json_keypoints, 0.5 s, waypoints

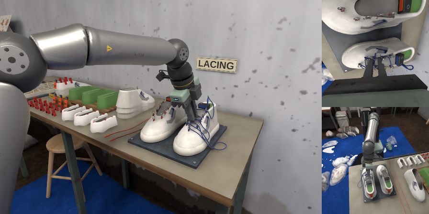R 624 -104 115, 36 -13 -93, 93 -4 36, 12. Base. Camera 69 -349 374, 77 52 -36, 56 -83 0
{"arm": {"points": [581.3, -88.6, 225.7, 608.8, -103.7, 108.8, 639.0, -104.8, 120.5]}, "base": [0.0, 0.0, 0.000]}

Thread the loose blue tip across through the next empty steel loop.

{"arm": {"points": [574.9, -74.0, 241.0, 602.4, -95.8, 125.1, 632.5, -96.2, 136.9]}}
